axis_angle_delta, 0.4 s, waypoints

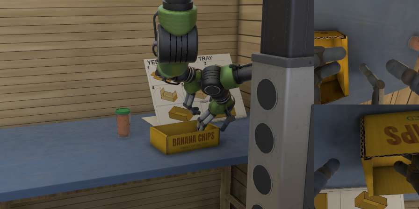R 432 -71 827, 44 4 -90, -8 100 0, 76, tips 0 -46 146, 12 51 147, -12 44 147. L 495 -78 897, 14 -47 -87, 1 -88 48, 51, tips 0 32 130, 12 -32 131, -12 -40 134. Base. Camera -760 615 1263, 90 -36 -24, -37 -93 -1

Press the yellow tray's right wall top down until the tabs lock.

right position: -0.4 -3.8 7.6; rotation: 0.94 0.18 -0.29 8.7; gripper: 7.3; thumb: 0.0 0.0 0.0; index: 0.0 -0.6 -0.1; middle: 0.0 0.0 0.0
left position: -2.5 12.5 3.0; rotation: 0.49 -0.79 0.36 11.2; gripper: 4.6; thumb: 0.0 0.0 0.0; index: 0.0 0.1 0.0; middle: 0.0 0.8 -0.3
base: 0.0 0.0 0.0
